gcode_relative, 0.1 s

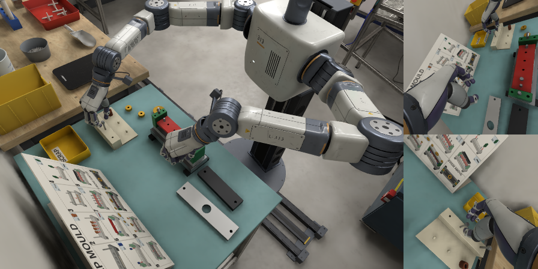R 719 -179 952, 0 0 -100, 90 43 0, 24, tips 15 28 125, 24 66 125, 7 67 125, -10 40 66, -21 39 60. L 585 167 1062, 0 0 -100, -82 57 0, 28, tips 15 -25 124, 23 -69 126, 6 -68 126, -10 -40 66, -22 -39 60. Base. Camera 784 535 1709, -36 -49 -79, -84 54 5

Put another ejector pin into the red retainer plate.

T1 G91 G1 X-0.2 Y0.2 Z-2.7 A0.2 B0.2 C0.0 S14.5
T1 M100 (thumb) 0.1 1.0 0.0
T1 M100 (index) 0.0 -1.2 0.0
T1 M100 (middle) 0.0 -1.2 0.0
T2 G91 G1 X0.0 Y0.0 Z0.0 A0.0 B0.0 C0.0 S28.3
